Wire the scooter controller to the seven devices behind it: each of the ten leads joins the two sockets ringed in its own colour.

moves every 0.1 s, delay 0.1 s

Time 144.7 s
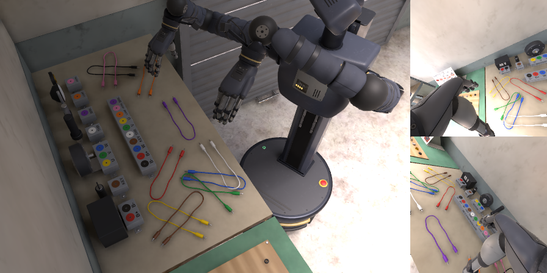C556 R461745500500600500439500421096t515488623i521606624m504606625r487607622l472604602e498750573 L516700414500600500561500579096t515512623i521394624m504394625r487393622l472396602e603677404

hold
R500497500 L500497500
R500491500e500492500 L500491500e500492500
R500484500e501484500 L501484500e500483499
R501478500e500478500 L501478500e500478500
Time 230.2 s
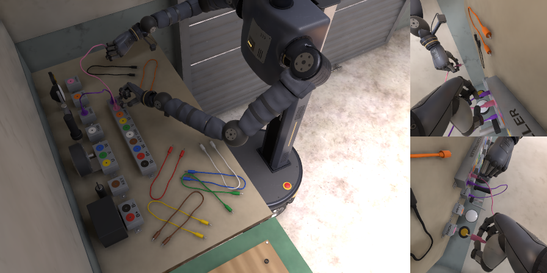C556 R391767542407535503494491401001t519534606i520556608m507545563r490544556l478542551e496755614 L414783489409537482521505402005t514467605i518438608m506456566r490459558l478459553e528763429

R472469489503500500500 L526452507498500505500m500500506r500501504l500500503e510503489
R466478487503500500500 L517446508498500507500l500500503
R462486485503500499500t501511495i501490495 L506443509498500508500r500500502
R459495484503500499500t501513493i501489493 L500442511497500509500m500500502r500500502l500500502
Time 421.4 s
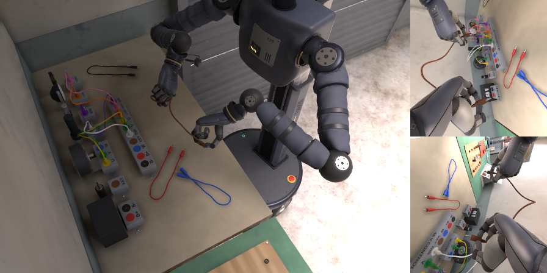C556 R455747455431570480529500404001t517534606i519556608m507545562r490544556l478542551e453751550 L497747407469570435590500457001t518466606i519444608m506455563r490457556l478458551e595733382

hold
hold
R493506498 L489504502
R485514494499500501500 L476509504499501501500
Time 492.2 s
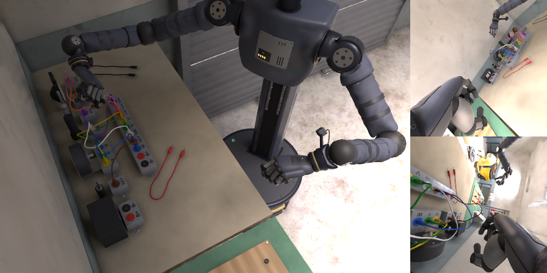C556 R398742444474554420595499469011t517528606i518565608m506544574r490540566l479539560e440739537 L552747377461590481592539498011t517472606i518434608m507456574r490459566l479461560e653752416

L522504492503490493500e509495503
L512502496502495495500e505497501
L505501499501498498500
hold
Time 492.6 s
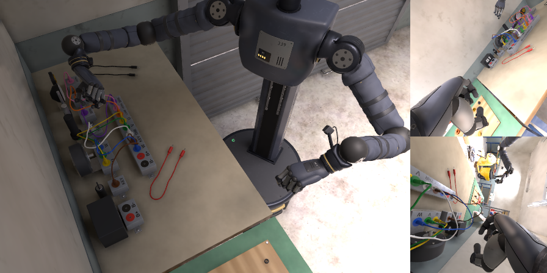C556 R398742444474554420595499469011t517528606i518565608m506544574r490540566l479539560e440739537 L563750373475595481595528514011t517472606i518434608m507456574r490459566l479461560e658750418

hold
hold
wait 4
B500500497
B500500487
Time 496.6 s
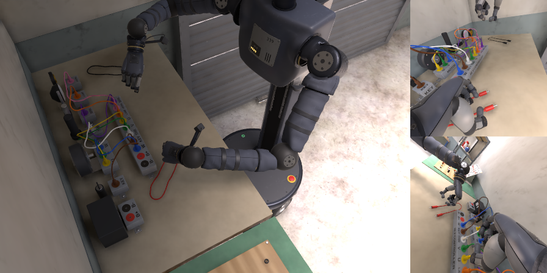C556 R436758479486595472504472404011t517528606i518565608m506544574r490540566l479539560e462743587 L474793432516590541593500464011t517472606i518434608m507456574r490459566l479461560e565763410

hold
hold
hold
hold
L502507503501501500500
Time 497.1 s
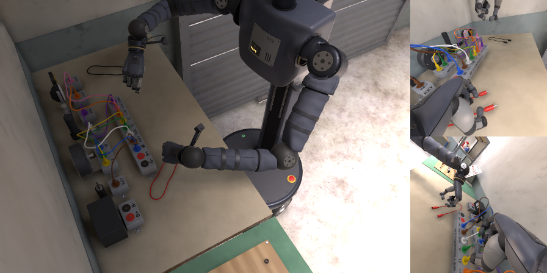C556 R436758479486595472504472404011t517528606i518565608m506544574r490540566l479539560e462744587 L474793432516590541593500464011t517472606i518434608m507456574r490459566l479461560e566763410

L503514506
L503519509500502500500
L503522509500503500500
L503521507
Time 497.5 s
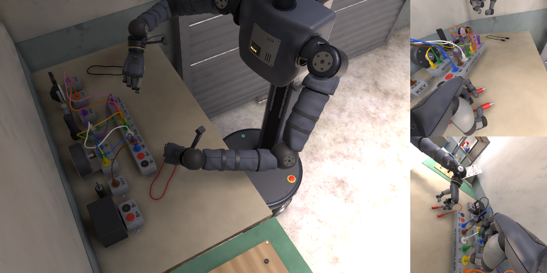C556 R436758479486595472504472404011t517528606i518565608m506544574r490540566l479539560e462744587 L476801436517590541592500461011t517472606i518434608m507456574r490459566l479461560e567766412

L502517503500501500500
L501513501
R501500500 L500508500
L500503500
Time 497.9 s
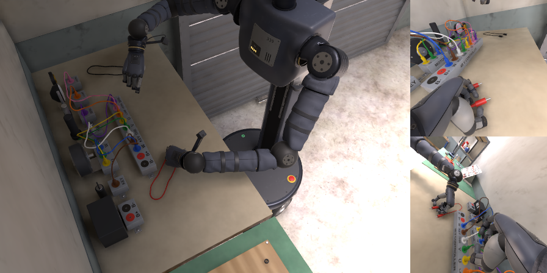C556 R436758479486595472504472404011t517528606i518565608m506544574r490540566l479539560e462743587 L476806437518590541592500460011t518472606i518434607m507456574r490459566l479461560e567768414

hold
hold
hold
Lt500496500i500504500
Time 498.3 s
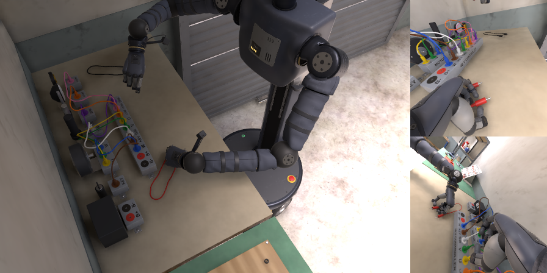C556 R436758479486595472504472404011t517528606i518565608m506544574r490540566l479539560e462743587 L476806437517590541592500460011t518472606i518434607m507456574r490459566l479461560e567768414

hold
Lt500496500i500505500
Li500504500
L500500500t499498501i500504501
Lt499498501i500504501
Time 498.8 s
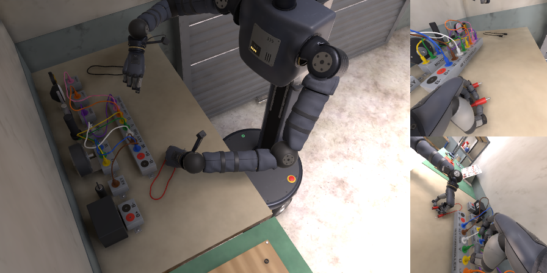C556 R436758479486595472504472404011t517528606i518565608m506544574r490540566l479539560e462744587 L476806437517590541592500460005t518468606i518439607m507456574r490459566l479461560e567768414

Lt499497500i500505500
Lt500500499i501501499
Lt500497497i501504497m500500499r500500498l500500498
Lt500494496i501506496m500500497r500500497
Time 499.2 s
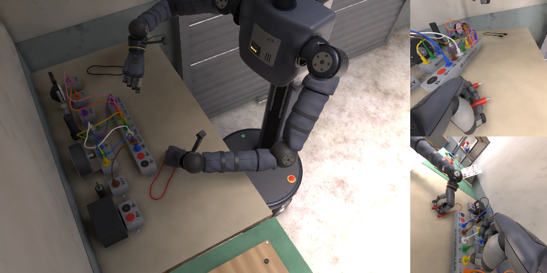C556 R436758479486595472504472404011t517528606i518565608m506544574r490540566l479539560e462744587 L476806437517590541592500460002t518467607i518442608m507456574r490459566l479461560e567768414

Lt500497498i500503498l501500497
Lt500499499i500502499m500500497r500500497
Lt500499500m500500497r500500497l501499497
L500501499m500500497r500500497
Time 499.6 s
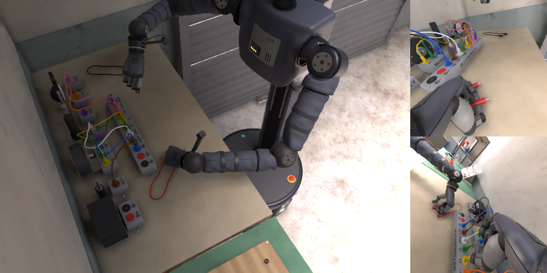C556 R436758479486595472504472404011t517528606i518565608m506544574r490540566l479539560e462744587 L476807437518590541592500460001t518466605i518442607m507456571r490460563l479461557e567768414

Lm500500497r500500497l500500498
L500502500t500498499m500500497l500500498
Lt500497499i500504499m500500497r500499498l500500498
L501501500t500496498i501505498m500500497r500499498l500499498
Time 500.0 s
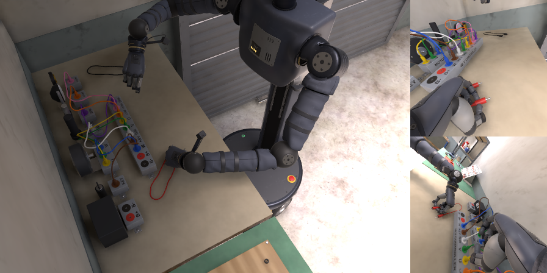C556 R436758479486595472504472404011t517528606i518565608m506544574r490540566l479539560e462743587 L476807437517590541592500460001t518466606i518442607m507456567r490460559l479460554e567768414

Lm500499498l500499498
Lt500495497i501506497m500499498r499499498
Lt501494497i501507497l500499499
Lr499499499
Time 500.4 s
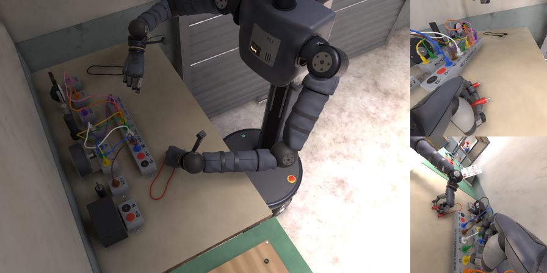C556 R436758479486595472504472404011t517528606i518565608m506544574r490540566l479539560e462744587 L476807437517590541592500460001t518465605i519443607m507455563r490458557l478459552e567768414

Lt501493497i502508497r500499499
Rt500497500i499503500 Lt501491496i502510496
R501500499 L500497500t502486493i503514492r500499500
R502501499 L500492500t501485492
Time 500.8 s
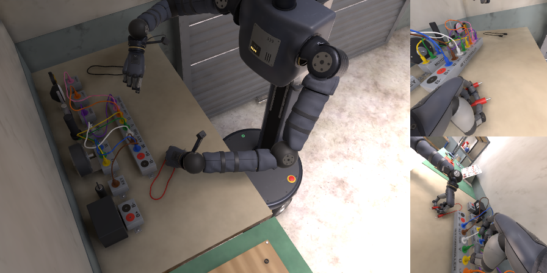C556 R436758479486595472504472404014t517527606i517567608m506544574r490540566l479539560e462744587 L476806436517590541592500460001t518465606i519443608m507455563r490457556l478458551e567768414

R504502499501501500500 L500482500t501486493i502513492
R506503498501502500500 L500472500t501490496i502509496r500499499
R507503497501502499500 L500458500500501501500t501493497i501507497
R508504497502502499500 L500447500500501502500
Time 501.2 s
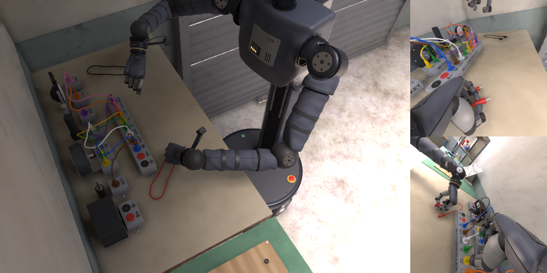C556 R438759478486595473502473404016t517525606i517568608m506544574r490540566l479539560e462744586 L476797436517590541592500460001t518465606i520444608m507455563r490457556l478458551e566765411

R508505496502503499500 L500441500501500503500t501491496i501508495
R508505496502503499500 L500440500501501503500t501492497i501507496
R508505497502503499500 L501439500501501504500t502491496i502509495
R509505497503504499500 L501438501501501504500t501492496i501508496
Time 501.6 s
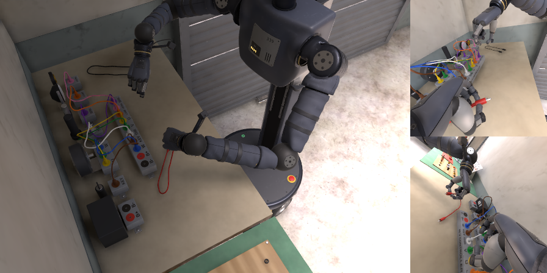C556 R441761477487596477497476403016t517525606i517568608m506544574r490540566l479539560e462746584 L476771436513590541591505459001t518466606i519444608m507455563r490456556l478458551e563758405

R509505497503504499500 L500439500501501504500i501507496
R508504496502503499500 L500439500502502505500
R508505497502503498500 L500439500502502505500
R508504497502504498500 L500439500502501505500
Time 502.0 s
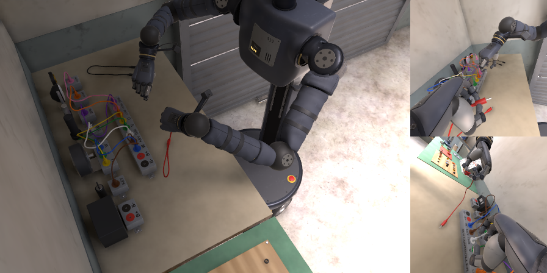C556 R445763475487597481492480402016t517525606i517568608m506544574r490540566l479539560e462748582 L476743436507590542590513458001t518466606i518444608m507455563r490456556l478458551e556748401

R508504497502504499500 L500439501501501505500
R508504497502504499500 L501439501501501505500
R507504497502504498500 L503439501502501506500
R507504497502503498500 L505441504502501506500
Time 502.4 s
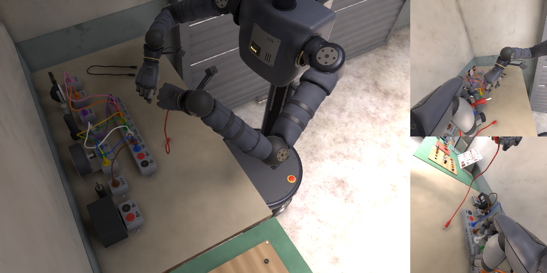C556 R449765474489598485485483403016t517525606i517568608m506544574r490540566l479539560e462751579 L476716437501590544588520457001t518466606i518444608m507455563r490456556l478458551e549734398

R508505497503503499500 L512444510501501505500e497464489
R508504497502504499500 L521449517501501504500e502468488
R508504497502504498500 L534464525502501505500t501491496i501508496e505485492
R507504497502504498500 L543482533502501505500e508503495
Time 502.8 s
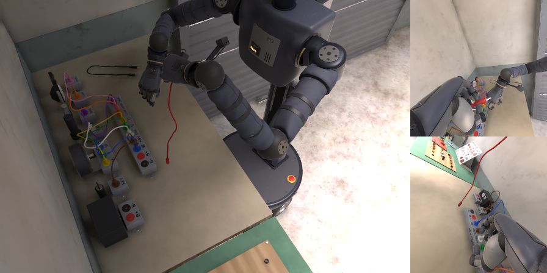C556 R451767473490599488480487403016t517525606i517568608m506544574r490540566l479539560e462753576 L481694441495589545586527456001t518466606i518444608m507455563r490456556l478458551e548722395

R507504497502503498500 L546499536502501504500t502490495i502509495
R508504497502503498500 L543513535501501503500t502488494i502511494
R508504497502504498500 L531525527t502487493i503512493
R508504497502504499500 L515533516501500500500t502485492i503514492
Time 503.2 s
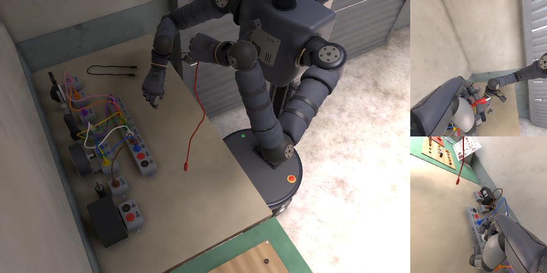C556 R455769472493599492474491404016t517525606i517568608m506544574r490540566l479539560e462755573 L500692457489588547583534456001t518465606i519444608m507455563r490456556l478458551e553727393

R508505497502504498500 L495532502501500500500t502484491i503515491
R507505496502504498500 L480527492t502485492i503513492
R507505496502503498500 L472523487t501487493i502512493
R508506497502503498500 L470519486t501492496i501507496m500499499l500500499
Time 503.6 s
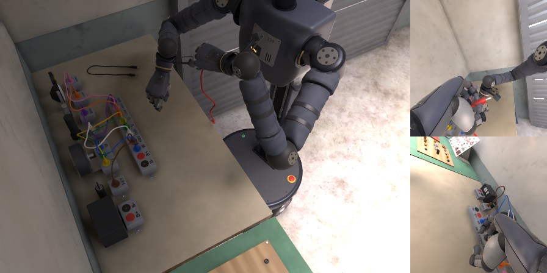C556 R458771471495600495468494405016t517525606i517568608m506544574r490540566l479539560e463758569 L499705459489587548583534456001t518465606i519444608m507455563r490456556l478458551e557738395

R508505497502503498500 L470516485
R509504497501503498500 L469515485t502490495i500509494
R508504497501503499500 L468513484t502488494i502511493m500500501
R507505497501503499500 L469512485t501486493i502512493l500500501
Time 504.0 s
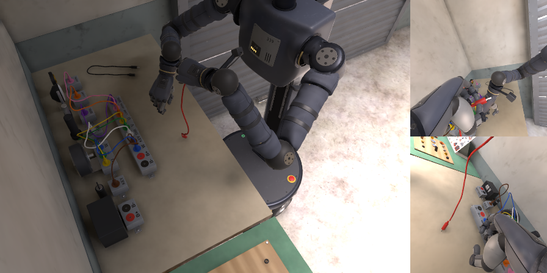C556 R463774469498600498463498407016t517525606i517568608m506544574r490540566l479539560e464761564 L484714451490587548583534456001t519465606i520444608m507454562r490456555l478458550e555741398

R506504497501502499500 L472510487t502485492i502514491
R505503498501501499500 L476509488t502484491i502515490
R503501499 L483506492l501500500
R502501499 L490504495t502486492i502513492
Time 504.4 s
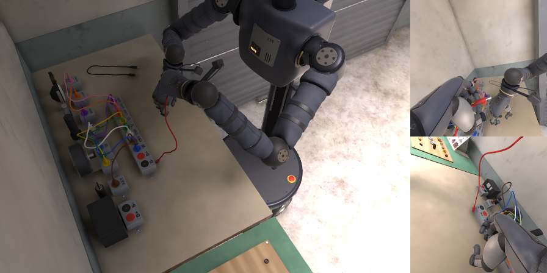C556 R465775468500600500460500408016t517525606i517568608m506544574r490540566l479539560e465762562 L473718446490587548583534456001t518465606i519444608m507454563r490456555l478458551e552740399

R502500500 L496501498t502487493i502512492
R501500500 L499500499t501492496i500508495m500500499
Lt501493497i500507496
hold
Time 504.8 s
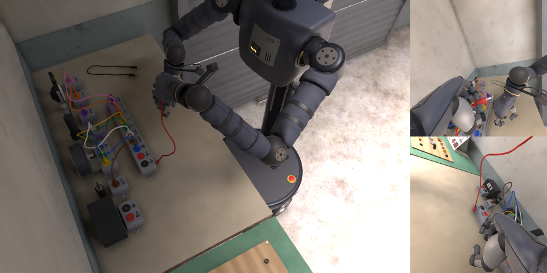C556 R466775468500600500460500408016t517525606i517568608m506544574r490540566l479539560e465763562 L470719445489587548583534456001t518465606i518444608m507454563r490456555l478458551e551740400

hold
R500500500500501500500
hold
R501500500501499500500
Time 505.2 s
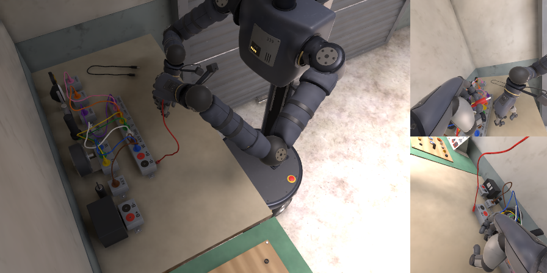C556 R465775468500600500460500408016t517525606i517568608m506544574r490540566l479539560e465763562 L470719444489587548583534456001t519466607i519444608m507454562r490456555l478458551e551740400

R501501496502497502500
R501503491504494504500
R502506486507489508500
R503508482509484511500
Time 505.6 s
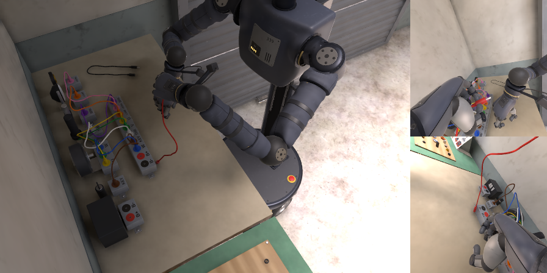C556 R466776466497600503464502407016t517525606i517568608m506544574r490540566l479539560e464762559 L470719445489587547583534456001t519466607i519444608m507454562r490456555l478458551e551740400

R503508481510482514500
R503507482510480515500
R503507484508479516500
R504507485507479516500
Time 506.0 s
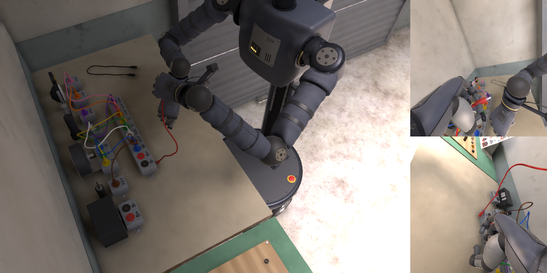C556 R466780458471595514493513401016t517525606i517568608m506544574r490540566l479539560e460759545 L470719444489587547583534456001t519466607i519444608m507454562r490456555l478458551e551740400

R504507485506480516500
R503506486504479516500
R503506486503479516500
R503506487502479516500
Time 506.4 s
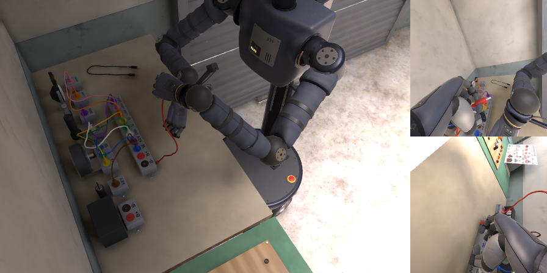C556 R466782452447584510517522404016t517525606i517568608m506544574r490540566l479539560e458758540 L470719444489587547583534456001t519466607i519444608m507454562r490456555l478458551e551740400

R503507487501478516500
R502507488500478516500
R501508488499478516500
R501508487498478515500
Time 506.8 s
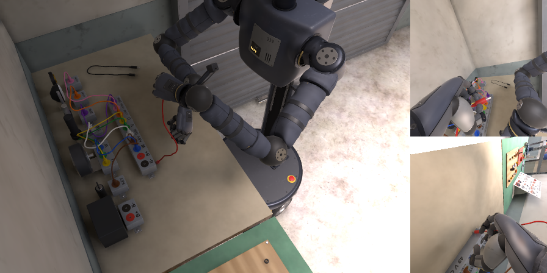C556 R467785444426566487544533416016t517525606i517568608m506544574r490540566l479539560e456755540 L470719444489587548583534456001t519466607i519444608m507454562r490456555l478458551e551740400

R500508487498478515500
R498508487497477515500
R496509487495477514500
R493511487495478512500
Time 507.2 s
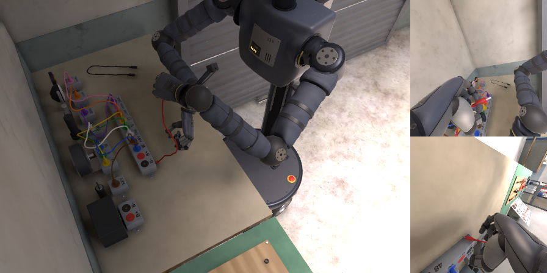C556 R466788438422549462559541431016t517525606i517568608m506544574r490540566l479539560e455753542 L470719444489587548583534456001t519466607i519444608m507454562r490456555l478458551e551740400

R487514484496483509500
R481516482497489506500
R480515482498494503500
R482513484
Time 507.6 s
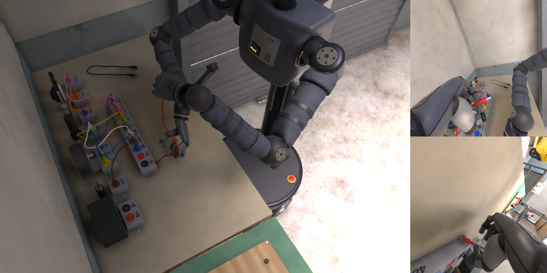C556 R461793430428534439569547445016t517525606i517568608m506544574r490540566l479539560e453751544 L470719445489587547583534456001t519466607i519444608m507454562r490456555l478458551e551740400

R486511487
R488509490
R492506493
R495504496
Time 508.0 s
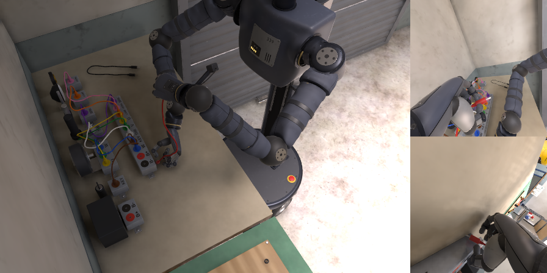C556 R454798423429533438570547446016t517525606i517568608m506544574r490540566l479539560e453750539 L470719444489587547583534456001t519466607i519444608m507454562r490456555l478458551e551740400

R498502498
hold
hold
L500500500
